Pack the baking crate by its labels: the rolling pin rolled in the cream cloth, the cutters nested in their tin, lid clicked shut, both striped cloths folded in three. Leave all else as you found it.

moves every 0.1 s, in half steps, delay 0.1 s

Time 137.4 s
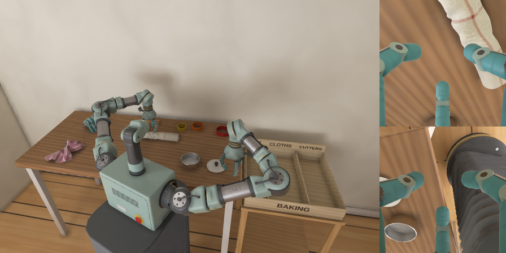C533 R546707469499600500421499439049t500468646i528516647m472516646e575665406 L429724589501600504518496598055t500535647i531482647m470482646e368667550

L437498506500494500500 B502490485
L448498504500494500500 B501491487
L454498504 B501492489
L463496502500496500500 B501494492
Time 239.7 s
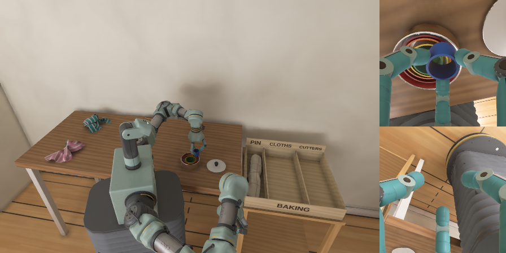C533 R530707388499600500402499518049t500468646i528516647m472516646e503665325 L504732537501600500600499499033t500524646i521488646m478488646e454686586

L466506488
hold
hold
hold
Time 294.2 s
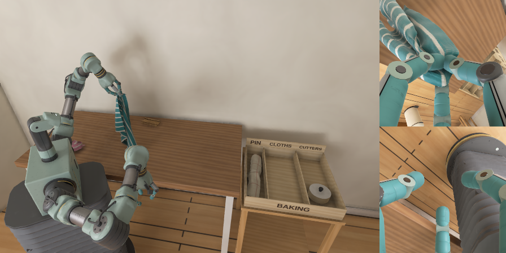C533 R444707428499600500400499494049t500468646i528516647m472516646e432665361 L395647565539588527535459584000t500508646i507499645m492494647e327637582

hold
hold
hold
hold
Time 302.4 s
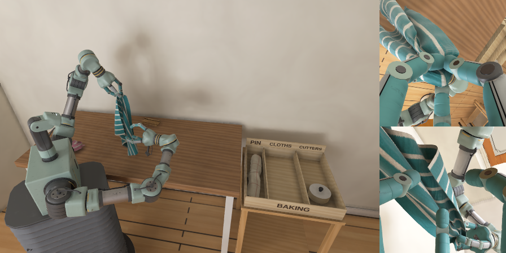C533 R414689524406500535482413453058t500463646i532518647m468518646e449707438 L402640546543588520549459577000t500508646i507499645m492494647e337630573

hold
hold
hold
hold
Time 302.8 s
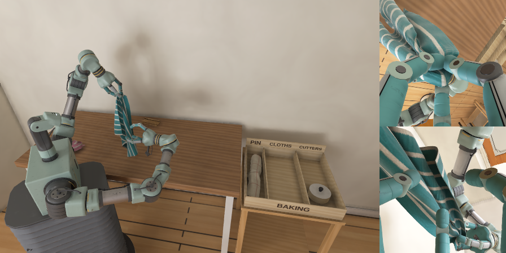C533 R414689524406500535482413453058t500463646i532518647m468518646e449707438 L402640546543588519549459577000t500508646i507499645m492494647e337630573

hold
hold
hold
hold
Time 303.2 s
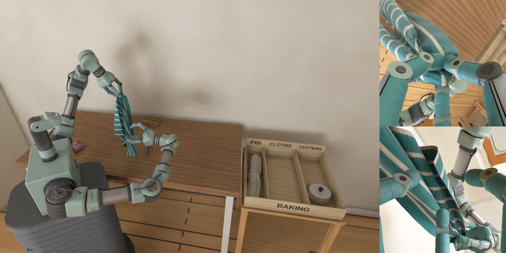C533 R414689524406500535482413453058t500463646i532518647m468518646e449707438 L402640546543588519549459577000t500508646i507499645m492494647e337630573

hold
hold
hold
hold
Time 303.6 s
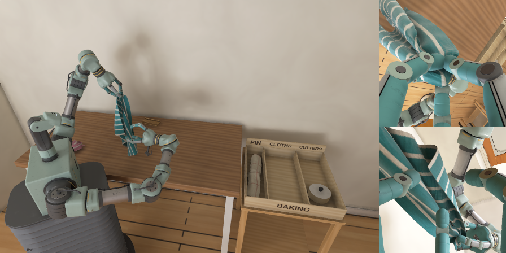C533 R414689524406500535482413453058t500463646i532518647m468518646e449707438 L402640546543588519549459577000t500508646i507499645m492494647e337630573

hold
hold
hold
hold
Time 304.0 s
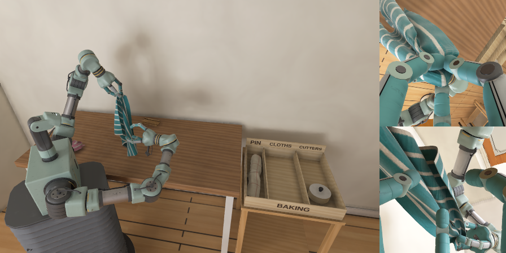C533 R414689524406500535482413453058t500463646i532518647m468518646e449707438 L402640546543588519549459577000t500508646i507499645m492494647e337630573

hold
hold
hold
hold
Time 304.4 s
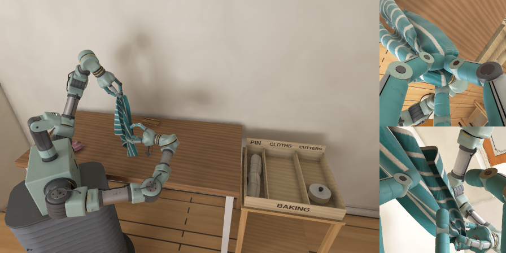C533 R414689524406500535482413453058t500463646i532518647m468518646e449707438 L402640546543588519549459577000t500508646i507499645m492494647e337630573

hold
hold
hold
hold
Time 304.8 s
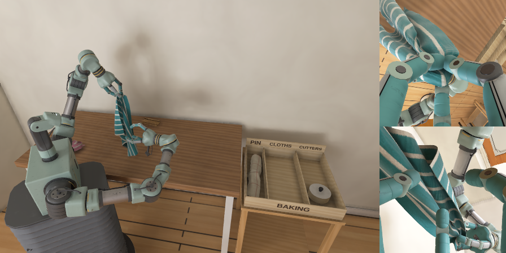C533 R414689524406500535482413453058t500463646i532518647m468518646e449707438 L402640546543588519549459577000t500508646i507499645m492494647e337630573

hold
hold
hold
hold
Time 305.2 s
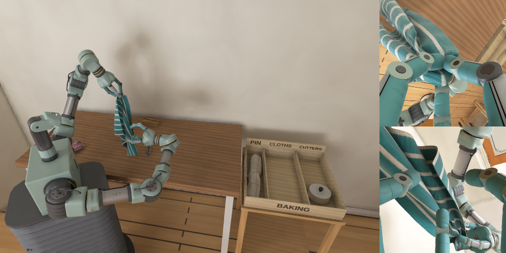C533 R414689524406500535482413453058t500463646i532518647m468518646e449707438 L402640546543588519549459577000t500508646i507499645m492494647e337630573

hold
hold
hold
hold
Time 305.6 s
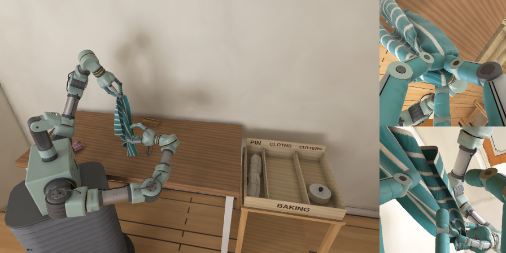C533 R414689524406500535482413453058t500463646i532518647m468518646e449707438 L402640546543588519549459577000t500508646i507499645m492494647e337630573

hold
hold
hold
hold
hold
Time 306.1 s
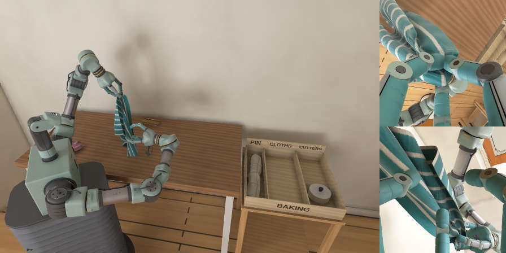C533 R414689524406500535482413453058t500463646i532518647m468518646e449707438 L402640546543588519549459577000t500508646i507499645m492494647e337630573

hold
R493498503t500504500i496498500m503499500
R488500509t500505500i495498500m504498500
R479502518t500505500i495498500
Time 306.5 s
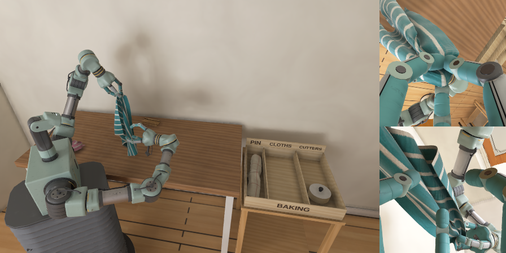C533 R414689524406500535482413453056t500464646i532518647m468518646e449707438 L402640546543588519549459577000t500508646i507499645m492494647e337630573

R474504523t500501500i499499500m500500501
R471504526t500504499i494496498m505497499
R470504524t500501500i499499500m502499500
R467502519t500504500i495497499m505497499
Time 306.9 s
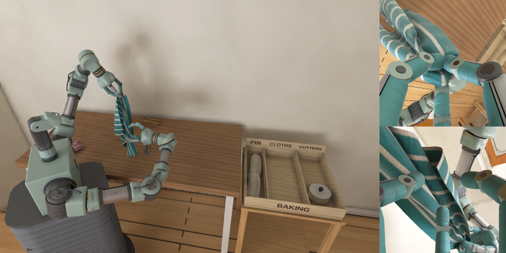C533 R410690528406500535482413453047t500469646i527515646m472516646e448707441 L402640546543588520549459577000t500508646i507499645m492494647e337630573

R464500512t500499501i502501501m500500501
R461498507
R460498505 L499496496
R458498503
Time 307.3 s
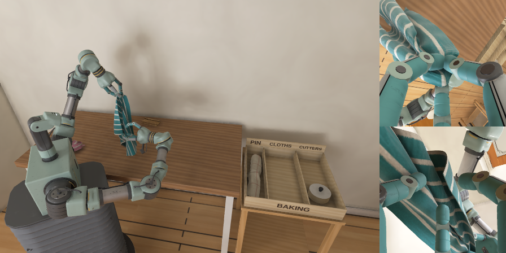C533 R405690531406500535482413453044t500470647i526515646m474515647e447709443 L402640546543588519549459577000t500508646i507499645m492494647e337630573

R460498503
R467498502
R475496500
R486498499
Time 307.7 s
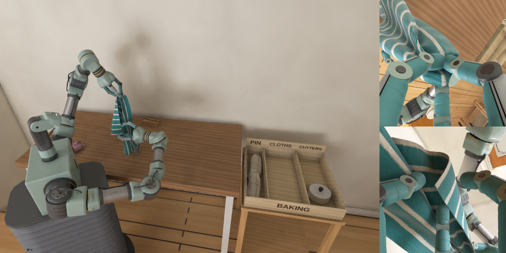C533 R399690532406500535482413453045t500469647i527515647m474515647e446710444 L402640546543588519549459577000t500508646i507499645m492494647e337630573

hold
R497498497
hold
hold
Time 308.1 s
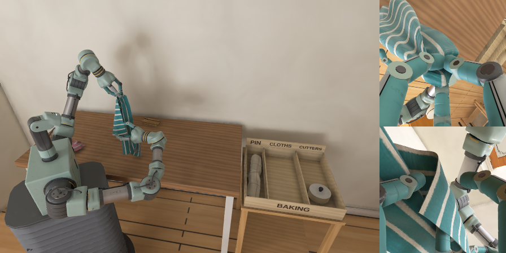C533 R397691532406500535482413453045t500469647i527515647m474515647e446711444 L402640546543588519549459577000t500508646i507499645m492494647e337630573

hold
hold
R499496494
hold
